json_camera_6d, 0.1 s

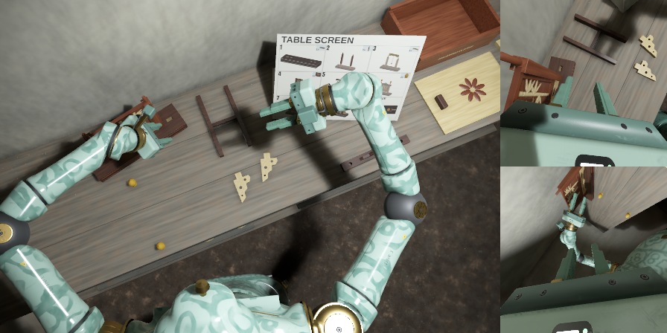R 42 -110 884, -90 24 36, 41 72 57, 30. L -248 -92 1084, 34 -16 93, 60 80 -8, 40. Base. Camera 1212, 0 -26 -96
{"right": {"position": [0.042, -0.110, 0.884], "rotation": [0.123, -0.658, 0.743, 0.411, 0.715, 0.565], "gripper": 0.030}, "left": {"position": [-0.248, -0.092, 1.084], "rotation": [0.726, -0.582, -0.367, 0.598, 0.798, -0.082], "gripper": 0.040}, "base": [0.000, 0.000, 0.000]}

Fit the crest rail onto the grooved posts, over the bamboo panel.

{"right": {"position": [0.042, -0.110, 0.884], "rotation": [0.123, -0.658, 0.743, 0.410, 0.715, 0.566], "gripper": 0.030}, "left": {"position": [-0.212, -0.080, 1.124], "rotation": [0.641, -0.649, -0.410, 0.684, 0.725, -0.077], "gripper": 0.040}, "base": [0.000, 0.000, 0.000]}
